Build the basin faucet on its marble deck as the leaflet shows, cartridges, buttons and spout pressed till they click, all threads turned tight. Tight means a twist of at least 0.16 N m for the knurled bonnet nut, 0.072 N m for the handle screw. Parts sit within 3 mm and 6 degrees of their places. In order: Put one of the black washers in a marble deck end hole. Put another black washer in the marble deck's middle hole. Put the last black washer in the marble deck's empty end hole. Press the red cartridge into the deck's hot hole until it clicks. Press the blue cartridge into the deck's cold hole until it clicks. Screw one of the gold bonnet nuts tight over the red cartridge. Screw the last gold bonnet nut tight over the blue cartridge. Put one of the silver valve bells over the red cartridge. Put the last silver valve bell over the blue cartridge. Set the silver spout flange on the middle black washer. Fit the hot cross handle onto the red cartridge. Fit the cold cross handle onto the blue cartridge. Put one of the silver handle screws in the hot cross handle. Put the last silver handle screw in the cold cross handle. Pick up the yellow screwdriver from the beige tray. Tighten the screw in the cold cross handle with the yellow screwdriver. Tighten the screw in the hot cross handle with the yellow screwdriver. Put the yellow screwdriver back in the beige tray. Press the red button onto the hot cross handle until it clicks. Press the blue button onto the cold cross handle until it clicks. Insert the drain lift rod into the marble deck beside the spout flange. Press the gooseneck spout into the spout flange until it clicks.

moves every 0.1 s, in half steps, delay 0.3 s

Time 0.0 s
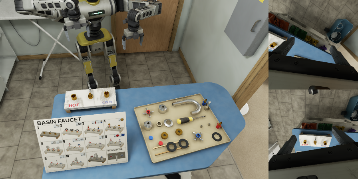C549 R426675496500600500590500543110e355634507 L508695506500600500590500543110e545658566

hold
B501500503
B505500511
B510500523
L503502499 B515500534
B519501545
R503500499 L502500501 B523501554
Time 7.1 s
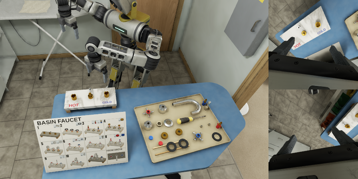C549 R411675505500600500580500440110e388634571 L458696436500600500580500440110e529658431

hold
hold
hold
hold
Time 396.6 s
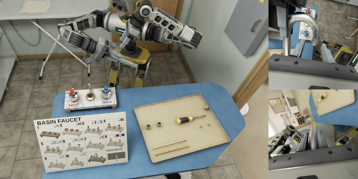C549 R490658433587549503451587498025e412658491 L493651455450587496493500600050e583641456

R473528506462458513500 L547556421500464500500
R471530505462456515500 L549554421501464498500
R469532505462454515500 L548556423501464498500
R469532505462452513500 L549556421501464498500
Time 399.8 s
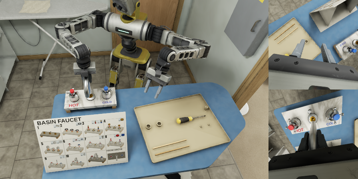C549 R444705434499600501599501514025e406663493 L530688399472588461419500559050e601661461

hold
R500496500
hold
R502496501
hold
R500496500
R499498502
R497506510
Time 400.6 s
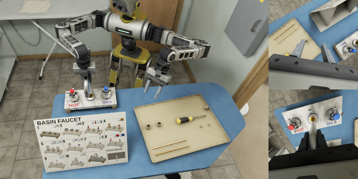C549 R444705434499600501599501514025e406663493 L530688399472588461419500559050e601661461

R496516518
R497518516
R500514506
R502512501
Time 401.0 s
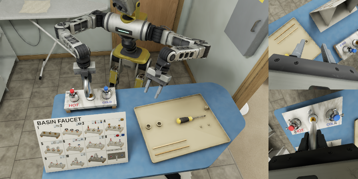C549 R444706435499600500599501514025e405663494 L530688399472588461419500559050e601661461

R500512500
R500516500
R500518500
R500516500
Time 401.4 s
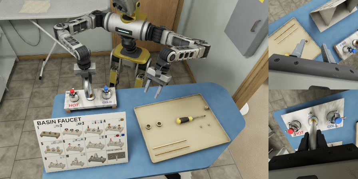C549 R444710437499600501599501514025e403665495 L530688399472588461419500559050e601661461

R500512500
R500510500
R500510500
R500510500
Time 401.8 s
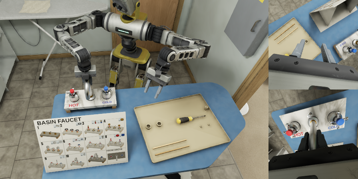C549 R444714436499600501599501514025e402667495 L530688399472588461419500559050e601661461

R500514500
R500518500
R500524500
hold
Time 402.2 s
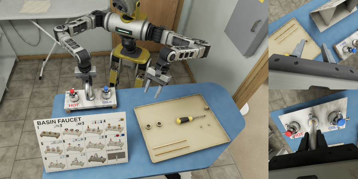C549 R444715437499600500599501514025e402668495 L530687399472588461419500559050e601661461

hold
L501500498
hold
hold
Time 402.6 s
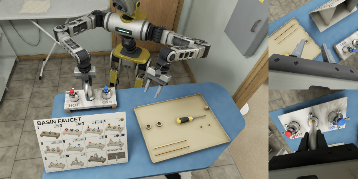C549 R443715436500600500599500514025e402668495 L530687400472588461419500559050e601661461

R501514503
R501508503
R501500503
R501496503
R501494503
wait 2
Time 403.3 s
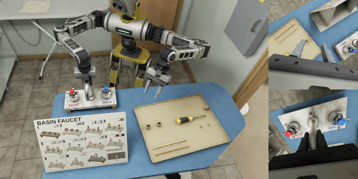C549 R443715436500600500599500514025e402668495 L530688399472588461419500559050e601662461

R501494503501498503520
hold
hold
hold
R500490500
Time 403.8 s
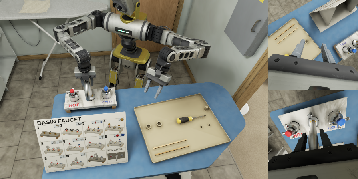C549 R443714437500600500599500514045e402668495 L530687399472588461419500559050e601661461

R500470500
R500446500
R500424500
R499412502
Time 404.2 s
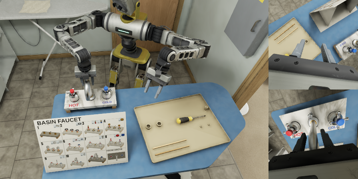C549 R444713437499600501599501514045e402667495 L530687399472588461419500559050e601661461

R501408504e515444505
R503418524500500500505e501434521
R503438556e479442539
R502456578500500500504e463462549
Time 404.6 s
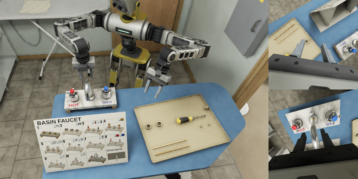C549 R443696437499600500599501514045e404660495 L530687399472588461419500559050e601661461

R502466589e461464557
R504472590500500500504e464466558
R506474586e469478551
R504478573e477488539
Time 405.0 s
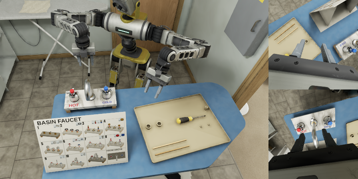C549 R444683449499600500599501515054e401648502 L530688399472588461419500559050e601661461

R502484553e482492528
R500492532
R500496513
R501500503503500499503
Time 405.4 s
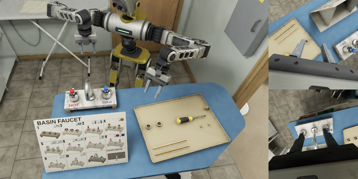C549 R444678465499600499599501515058e394643513 L530687399472588461419500559050e601662461

hold
hold
hold
hold
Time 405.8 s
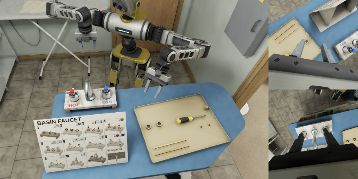C549 R444677469499600500599501514061e393642515 L530687399472588461419500559050e601661461

hold
hold
R501502498
hold
R500502500
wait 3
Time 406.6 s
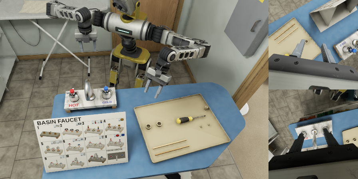C549 R444677469499600500599501515061e393642515 L530687399472588461419500559050e601661461

hold
hold
hold
hold
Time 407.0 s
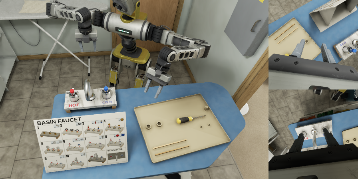C549 R444677469499600500599501515061e393642515 L530687399472588461419500559050e601661461

hold
hold
hold
hold
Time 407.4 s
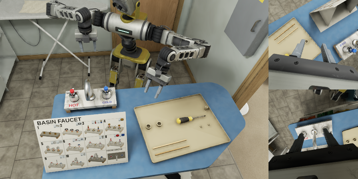C549 R444677469499600500599501515061e393642515 L530687399472588461419500559050e601661461

done
